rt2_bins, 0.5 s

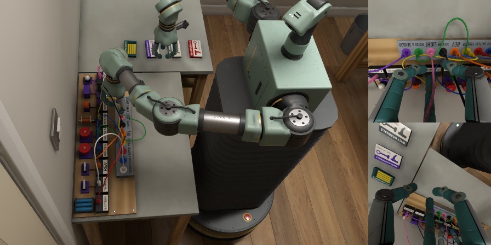R 373 -268 181, 0 0 -100, 0 100 0, 30, tips 0 -37 147, 14 8 147, -14 8 147. L 563 -79 115, 1 4 -100, -50 86 3, 30, tips 0 38 147, 14 -8 146, -13 -8 146. Base. Camera 534 718 1297, -16 -51 -85, -99 10 12

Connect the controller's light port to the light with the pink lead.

0 128 128 128 128 128 128 201 128 128 128 128 128 128 128 128 128 128 128 125 128 128 128 201 128 128 128 128 128 128 128 128 128 128 128 128
